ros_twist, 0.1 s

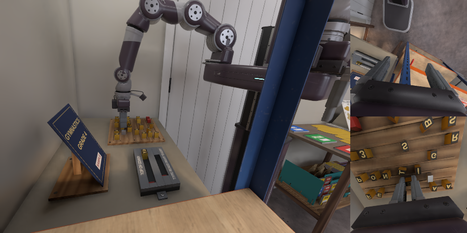R 428 -365 887, -1 0 -100, 28 96 0, 17. L 269 207 1111, 0 0 -100, 0 100 0, 94. Base. Camera 672 307 1166, -60 -74 -30, -79 60 11

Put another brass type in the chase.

right_twist: {linear: {x: 0.003, y: -0.008, z: 0.060}, angular: {x: 0.00, y: 0.00, z: 0.00}}
right_gripper: {position: 0.010}
left_twist: {linear: {x: 0.000, y: 0.000, z: 0.000}, angular: {x: 0.00, y: 0.00, z: 0.00}}
left_gripper: {position: 0.094}
cmd_vel: {linear: {x: 0.000, y: 0.000}, angular: {z: 0.00}}
